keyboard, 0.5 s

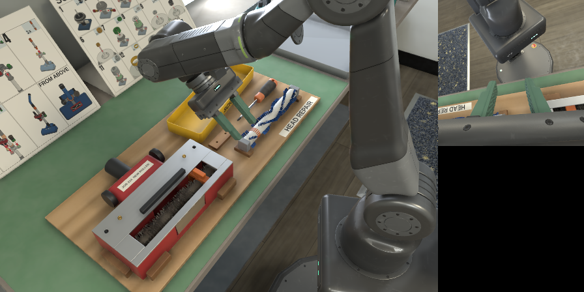R 34 546 554, 60 74 -31, -64 21 -74, 41. Base. Camera 1600, -3 74 67, 100 3 0

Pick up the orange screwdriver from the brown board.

> d1 w101 k8 e45 j5
